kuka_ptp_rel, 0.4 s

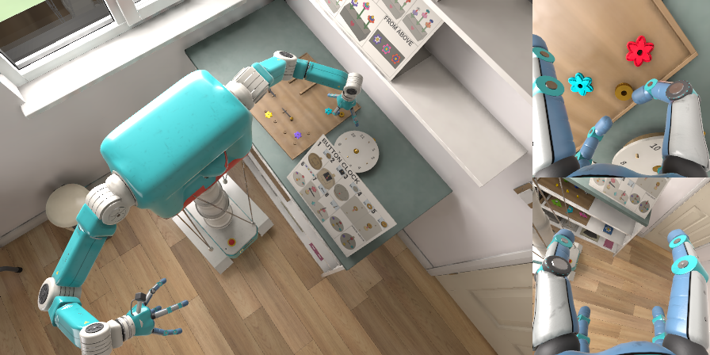R joints 14 64 19 117 -65 93 -113, 355 -339 1234, 18 73 -66, 91 -38 -18, 126, tips 0 -73 123, 72 0 123, 0 72 123, -72 0 123. L joints -22 47 28 82 -128 86 53, 174 683 865, 0 0 -100, 11 99 0, 36, tips 0 25 111, 94 0 111, 0 -25 111, -96 0 108. Torso joints 592. Base. Camera 521 -137 2346, -22 22 -95, 68 73 1

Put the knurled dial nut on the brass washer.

R: PTP_REL {A1 0.05, A2 0.00, A3 -0.06, A4 -0.02, A5 -0.02, A6 -0.01, A7 0.01}
L: PTP_REL {A1 0.05, A2 -0.13, A3 -0.06, A4 -0.45, A5 0.06, A6 -0.26, A7 -0.17}
L: GRIP(36.2)
L: SET_index({index_x -1.1, index_y 0.0, index_z 0.8})
